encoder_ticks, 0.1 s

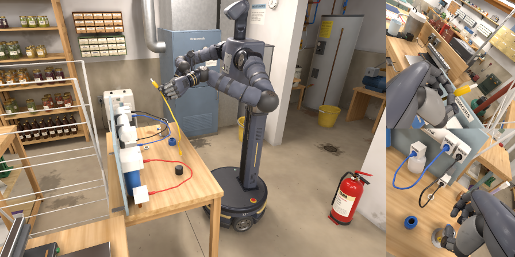R joints 71 29 -83 120 40 -80 80, 468 5 272, -3 13 -99, 97 23 0, 8, tips 18 30 106, 18 64 108, 6 43 74, -10 41 66, -21 40 60. L joints 12 70 -4 127 9 -71 143, 566 431 477, 94 -19 -30, -21 -98 -5, 0, tips 18 -37 106, 19 -52 109, 7 -44 69, -10 -41 62, -22 -40 56. Torso joints 791. Base. Camera 595 1388 766, -16 -88 -45, -98 19 -1
2852,2377,1105,3412,2501,1133,2954,8,18,30,106,18,64,108,6,43,74,-10,41,66,-21,40,60,2183,2845,1998,3494,2151,1244,3675,0,18,-37,106,19,-52,109,7,-44,69,-10,-41,62,-22,-40,56,791,0,0,2048

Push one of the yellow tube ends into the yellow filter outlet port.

2851,2378,1106,3413,2501,1133,2954,8,18,30,106,18,63,108,7,43,74,-10,41,65,-21,40,60,2306,2753,1882,3464,2100,1094,3642,0,18,-41,104,20,-47,106,7,-44,69,-10,-41,62,-21,-40,56,791,0,0,2048
